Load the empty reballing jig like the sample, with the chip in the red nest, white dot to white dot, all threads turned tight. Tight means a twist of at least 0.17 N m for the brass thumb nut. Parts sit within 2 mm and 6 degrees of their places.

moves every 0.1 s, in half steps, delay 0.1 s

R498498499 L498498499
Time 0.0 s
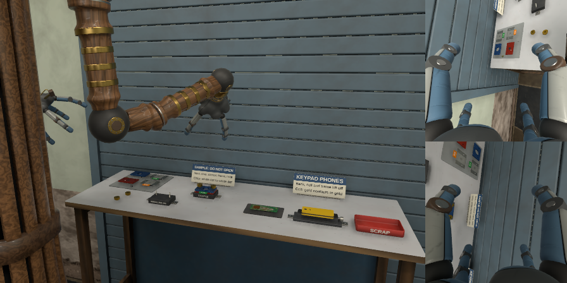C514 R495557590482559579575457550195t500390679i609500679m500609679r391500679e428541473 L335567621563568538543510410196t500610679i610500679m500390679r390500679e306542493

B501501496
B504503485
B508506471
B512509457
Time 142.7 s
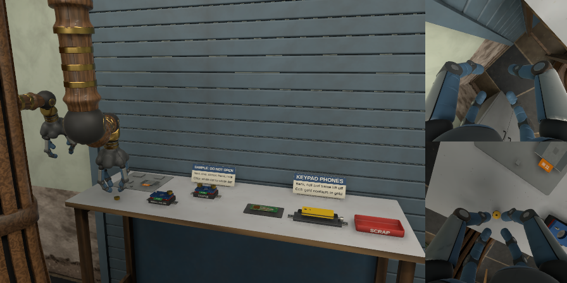C514 R396630581499600510582507443040t500470678i530500679m500530679r471500678e412541474 L315603643495589545594519473080t500550679i550500679m500451679r450500678e280528515

R499536504486500499500
R499532502491500498500
R500526497
R500518497
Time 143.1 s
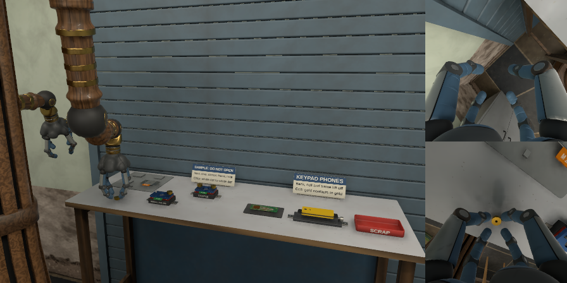C514 R396638582500600499582500442040t500470678i530500679m500530679r471500678e410540483 L315603642495589545594519473080t500550679i550500679m500451679r450500678e280528515

hold
R501500498
hold
hold
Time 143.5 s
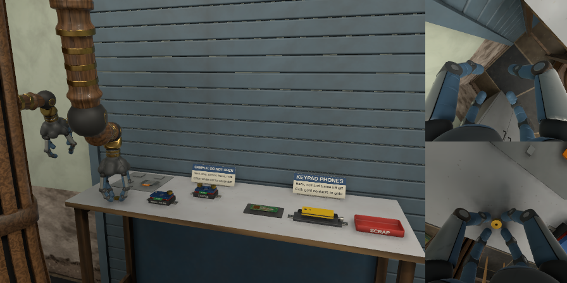C514 R397640582500600500582500442040t500470678i530500679m500530679r471500678e410540483 L315603642495589545594519473080t500550679i550500679m500451679r450500678e280528515

Rt500502501i497500500m500497500r502500501
Rt500504501i494500500m500495500r504500501
Rt500505500
Rt500506500i494500500m500495500r506500500
Rt500506500i494500500m500495500r506500500
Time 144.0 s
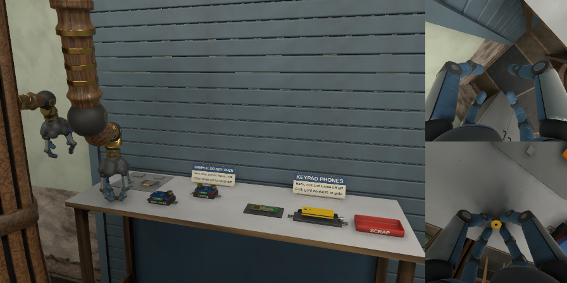C514 R397640582500600500582500442031t500475679i525500679m500525679r474500679e410540483 L315603642495589545594519473080t500550679i550500679m500451679r450500678e280528515

Rt500505500i494500500m500495500r506500500
Rt500506500i494500500m500495500r506500500
Rt500506499i493500499m500494499r507500499
Rt500502499i496500498m500498499r504500498
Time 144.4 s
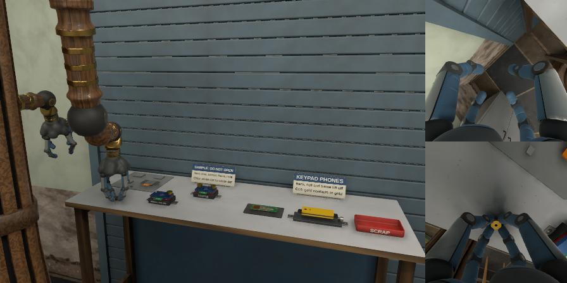C514 R397640582500600500582500442021t500481680i520500680m500521680r479500680e410540483 L315603642495589545594519473080t500550679i550500679m500451679r450500678e280528515

Rt500505496i490500494m500491495r510500494
Rt500510494i484500490m500485491r516500490
Rt500513493i480500489m500482490r520500489
Rr519500489
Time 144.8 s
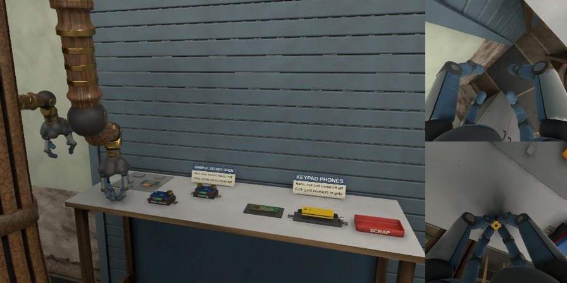C514 R397640582500600500582500442018t500482679i518499679m500519678r481500679e410540483 L315603642495589545594519473080t500550679i550500679m500451679r450500678e280528515

Ri481501489
Rt500511494r518499490
hold
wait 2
Re509500505
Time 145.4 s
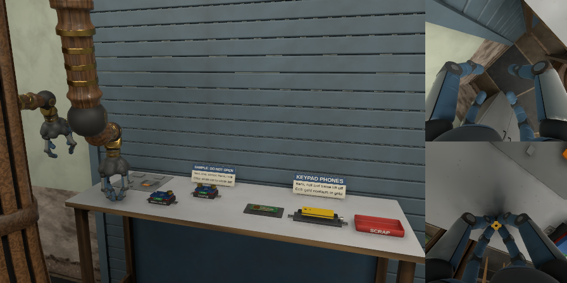C514 R397640582500600500582500442018t500482678i518500679m500519678r481500679e410540483 L315603642495589545594519473080t500550679i550500679m500451679r450500678e280528515

hold
hold
Re509500505
hold
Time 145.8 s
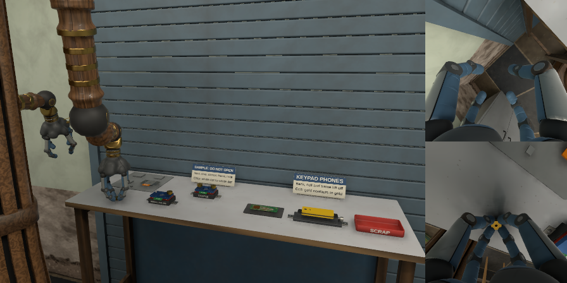C514 R396640582500600500582500442018t500482678i518500679m500519678r481500679e412540483 L315603642495589545594519473080t500550679i550500679m500451679r450500678e280528515

hold
Re509500505
hold
hold
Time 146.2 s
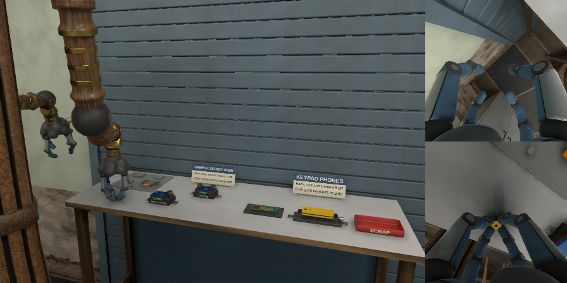C514 R396640582500600500582500442018t500482678i518500679m500519678r481500679e413540483 L315603642495589545594519473080t500550679i550500679m500451679r450500678e280528515

Re509500505
hold
hold
Re511498506
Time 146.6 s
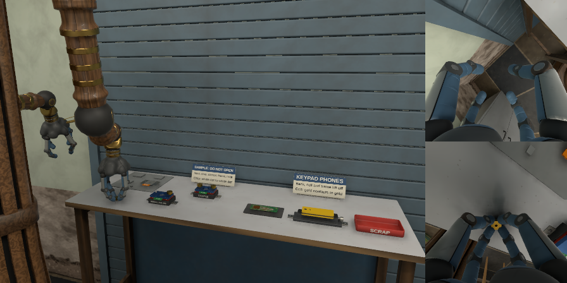C514 R397640582500600500582500442018t500482678i518500679m500519678r481500679e415540484 L315603642495589545594519473080t500550679i550500679m500451679r450500678e280528515

Ri481502489m498483491r518498490
hold
Re512500504
hold
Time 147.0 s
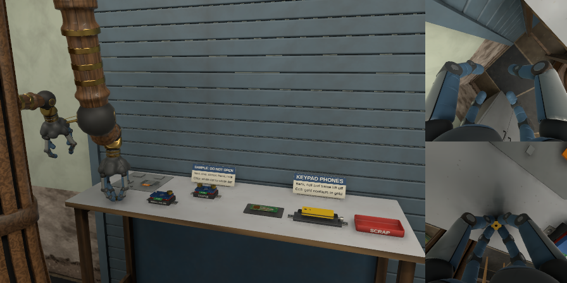C514 R397640582500600500582500442018t500482678i518500679m499519678r481500679e416539484 L315603642495589545594519473080t500550679i550500679m500451679r450500678e280528515

Re513498505
hold
Re515498507
hold
